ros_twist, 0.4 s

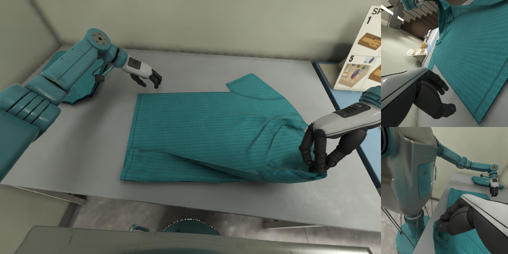R 292 -255 177, -53 4 -85, 15 99 -5, 0, tips 14 40 125, 21 46 124, 5 50 126. L 659 199 52, 30 -7 -95, 6 100 -6, 35, tips 15 -22 124, 21 -72 125, 4 -72 125. Base. Head 3 56. Camera 162 4 494, 56 3 -83, 5 -100 0

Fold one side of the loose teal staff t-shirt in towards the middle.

right_twist: {linear: {x: -0.035, y: 0.001, z: -0.007}, angular: {x: 0.00, y: 0.04, z: 0.00}}
right_gripper: {position: 0.000}
right_thumb: {thumb_x: 0.000, thumb_y: 0.000, thumb_z: 0.000}
right_index: {index_x: 0.000, index_y: 0.000, index_z: 0.000}
right_middle: {middle_x: 0.000, middle_y: 0.000, middle_z: 0.000}
left_twist: {linear: {x: 0.000, y: 0.000, z: 0.000}, angular: {x: 0.00, y: 0.00, z: 0.00}}
left_gripper: {position: 0.035}
left_thumb: {thumb_x: 0.000, thumb_y: 0.000, thumb_z: 0.000}
left_index: {index_x: 0.000, index_y: 0.000, index_z: 0.000}
left_middle: {middle_x: 0.000, middle_y: 0.000, middle_z: 0.000}
cmd_vel: {linear: {x: 0.000, y: 0.000}, angular: {z: 0.000}}
head: {pan: 0.00, tilt: 0.00}
